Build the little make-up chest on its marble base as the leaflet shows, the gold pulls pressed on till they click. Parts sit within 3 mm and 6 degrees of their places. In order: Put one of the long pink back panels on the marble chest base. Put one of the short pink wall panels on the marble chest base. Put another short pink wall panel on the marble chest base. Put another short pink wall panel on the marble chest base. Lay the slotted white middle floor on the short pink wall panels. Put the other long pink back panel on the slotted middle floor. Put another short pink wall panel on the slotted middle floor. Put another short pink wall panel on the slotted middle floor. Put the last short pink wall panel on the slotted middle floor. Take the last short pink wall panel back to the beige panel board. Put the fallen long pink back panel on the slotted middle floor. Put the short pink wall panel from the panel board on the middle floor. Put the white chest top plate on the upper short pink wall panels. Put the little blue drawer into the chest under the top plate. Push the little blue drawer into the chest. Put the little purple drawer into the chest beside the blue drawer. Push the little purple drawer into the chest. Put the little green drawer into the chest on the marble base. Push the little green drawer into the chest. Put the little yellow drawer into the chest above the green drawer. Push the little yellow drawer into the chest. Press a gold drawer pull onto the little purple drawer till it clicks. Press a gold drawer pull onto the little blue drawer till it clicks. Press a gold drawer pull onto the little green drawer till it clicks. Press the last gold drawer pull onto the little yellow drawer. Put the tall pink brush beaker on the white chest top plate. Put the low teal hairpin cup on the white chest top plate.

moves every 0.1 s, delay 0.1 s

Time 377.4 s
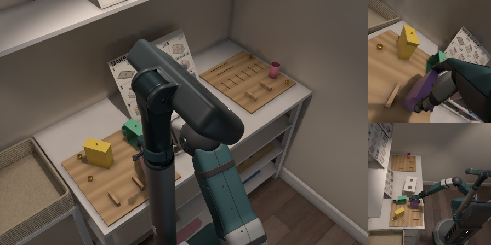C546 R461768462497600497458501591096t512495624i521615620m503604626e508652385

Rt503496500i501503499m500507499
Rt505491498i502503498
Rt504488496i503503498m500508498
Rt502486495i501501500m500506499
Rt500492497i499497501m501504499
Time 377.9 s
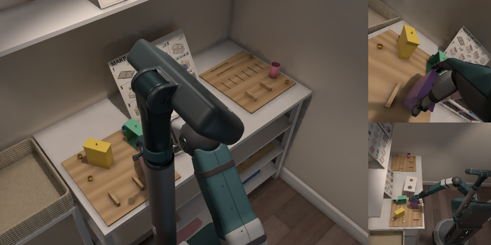C546 R461768462497600497458502591096t515487622i523617619m503611625e508652385

Rt500495498i499497502m501502500
Rt500499499i499498501
Ri499498501
Rt500501501i499500500
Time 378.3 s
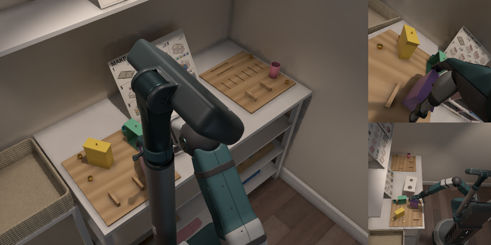C546 R461768462497600497458502591096t516479619i523616620m503615624e508652385

Rt500503501
Rt500503501
Rt500499500i501503498
Rt500501500i501501499
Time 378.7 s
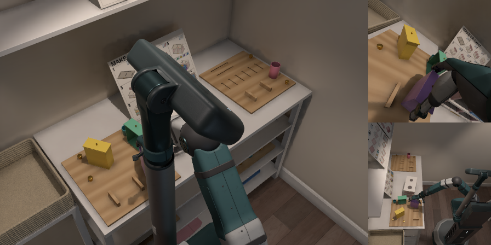C546 R461768462497600497458502591096t516481620i522615620m504615624e508652385

R500499500t500513504i499486505m501485501
R500493500t499524504i499482505m501479501
R500485500t499522503i499496502
R501477500499501500500t500506502m500487500
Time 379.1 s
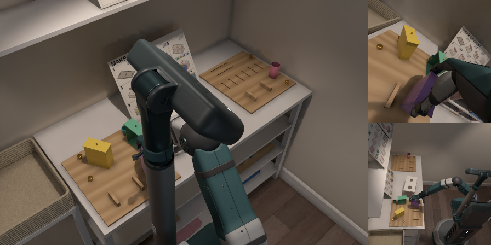C546 R461767462497600497458502591096t515488622i521604625m504602625e508651385

R501471500498503501500t500513504i500494502m500498501
R502474502493508502500t501526504i499483504m500493501
R503480504489513503500t501543502i499476505m500489501
R505484506485519504500t501544500i499473504m500485500
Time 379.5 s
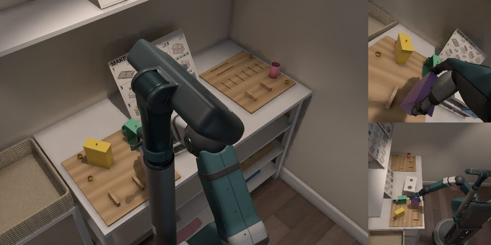C546 R462756462495600492463506593096t515490623i521604625m504600625e511647381

R506485507482524504500
R506488507480527503500
R507493506480528501500i498480503m502482500
R507497506481528500500i499503499m503470499
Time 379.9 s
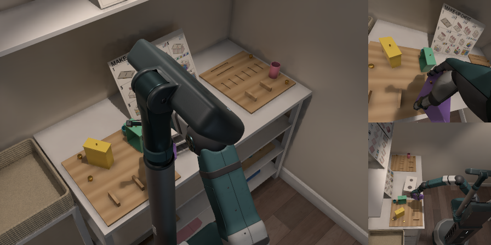C546 R463750463482594470496530595079t516500625i521582629m502607624e511649383

R507499506483528499500t500530499i499509499m504480501
R507500505484529498500t499521500i499515498m504483501
R507502505484529496500t499530499i499507499m504474501
R507505505484528494500t499530498i499502499m504467500
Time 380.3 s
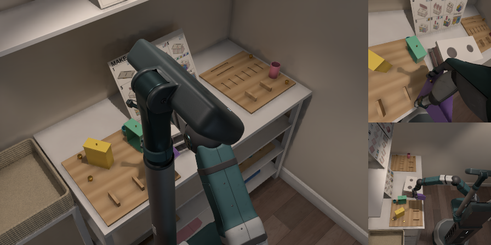C546 R465749465466584457535554577078t516502625i522583629m502609623e510655390

R506507504485528493500i498499500
R505509503487527492500t499531498m504471501
R505510502489524492500m503474501
R504509502491519492500
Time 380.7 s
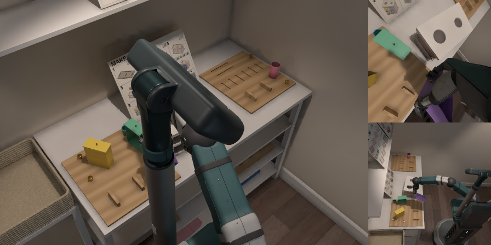C546 R468752467455578456567562541078t515502625i522583629m502608624e508667398

R503508502493514494500
R502506501495509495500m504473501
R501503500497506497500
hold
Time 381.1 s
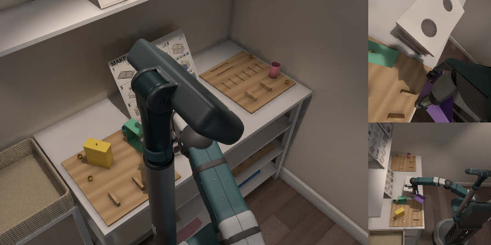C546 R469755468453577458580558516078t515502625i522583629m502608623e507677402

hold
R498500501502499501500
R496500502505498503500
R494500504509497505500
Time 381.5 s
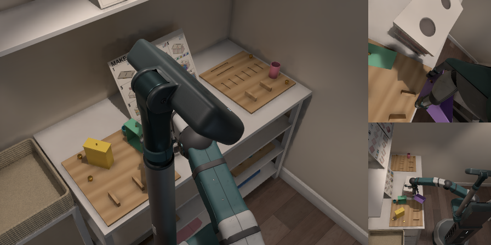C546 R469756469452578459581557515078t515502625i522583629m503608623e506678402

R492499505512497506500
R492499505514497507500
R492499504515496507500i497502499m504472502
R493499504515496507500
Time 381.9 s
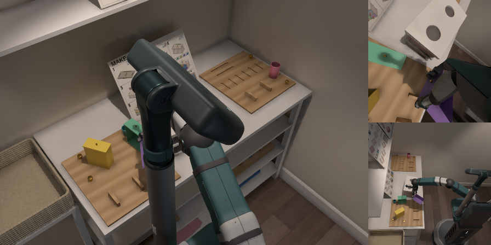C546 R465756471447580470575560529078t514502625i522583629m503608623e507668398

R493500503515496506500
R494500502515496506500m504470502
R495500501515496506500
R495501500515497506500
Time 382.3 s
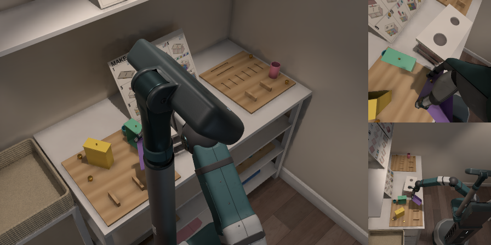C546 R462756473441579485566558547078t514502625i522583629m503608624e509659392

R495501500515497506500
R496501499515497506500
R497502498515497506500
R498502498515497506500
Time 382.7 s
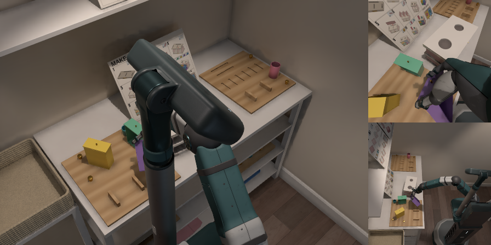C546 R459757474434575499558551564078t514502625i522582629m503608624e510653388

R498503497515497505500
R498503496516497505500
R499504496516497506500
R499505495515497505500
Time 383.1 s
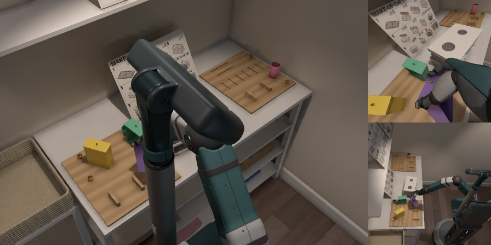C546 R458758473427568513550539577078t514502625i522582629m503608624e511651386

R499505494515497505500t502531498i497503499m504471501
R500505494516498506500
R501506494516498506500
R501507493515498505500
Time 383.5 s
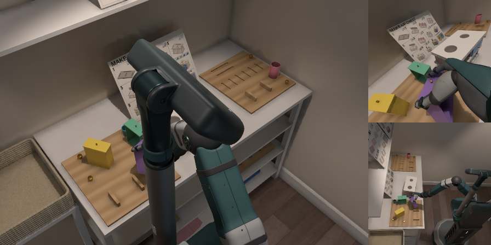C546 R457760471422557525544523587078t514502625i522582629m503608624e509653387

R501507493515498505500
R501507493514498505500
R501506493513499504500
R501504495509499503500
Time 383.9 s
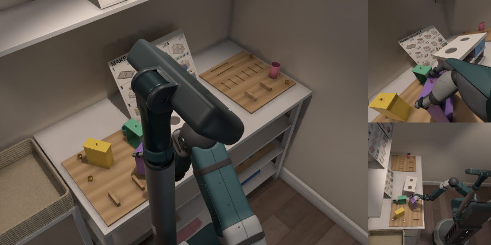C546 R458762469417545534541505591078t514502625i521582629m503608624e507660392

R500502497505500502500
R500501498
R500501499501500501500
R500500500
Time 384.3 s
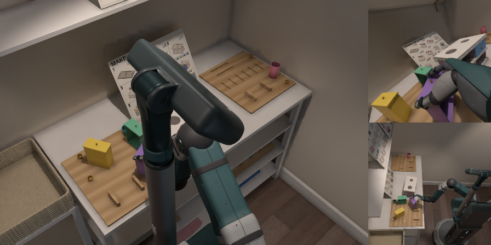C546 R458763467416539537540498592078t514502625i521582629m503608624e505664394

hold
hold
R500503499501500500500
R500506498502500501500
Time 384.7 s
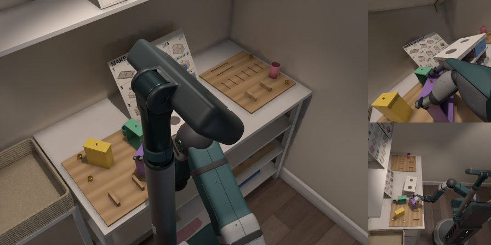C546 R458763467416538538540498592078t514502625i521582629m503608624e505664394

R500506499
R501505500
hold
hold
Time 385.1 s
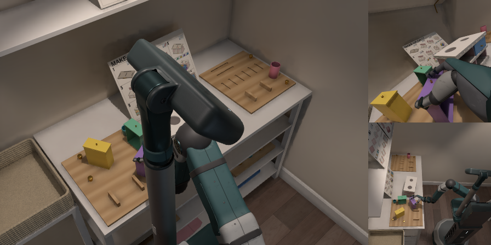C546 R458766467415537538540497592078t514502625i521582629m503608624e504667396

hold
Rt505531498i499496500
Rt506531499i501514498m504471502
Rt506532499i500514498
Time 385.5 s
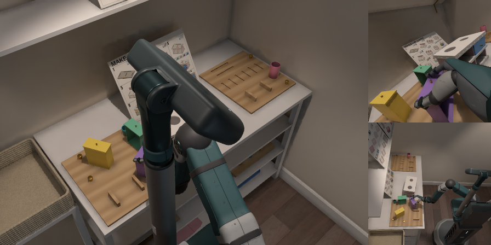C546 R458766467415537538540497592078t517501625i522581629m503607624e504667396

Rt502532498i498515497
Rt497531498i495516496
Rt493530498i494515495
Rt490531497i493514495
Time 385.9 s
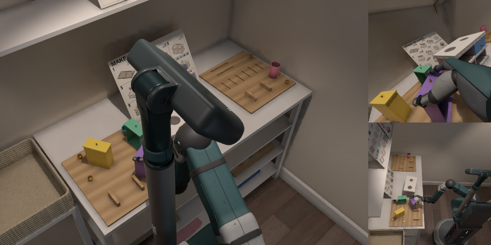C546 R458766467415537538540497592085t520502626i522596627m503608624e504667396

hold
hold
Rt505487499i502513495m500514497
Rt511484497i503513495m501518494
